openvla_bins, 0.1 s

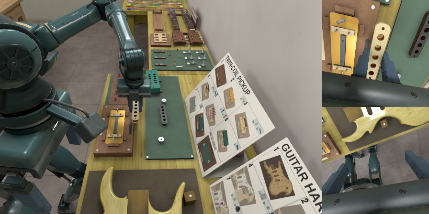R -163 99 334, -5 73 68, -7 68 -73, 110. L -94 5 770, -5 73 69, 100 0 6, 23. Base. Camera 1471, 5 -73 -68

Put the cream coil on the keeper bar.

128 128 128 128 128 128 255 112 133 123 128 128 128 46 128 128 128
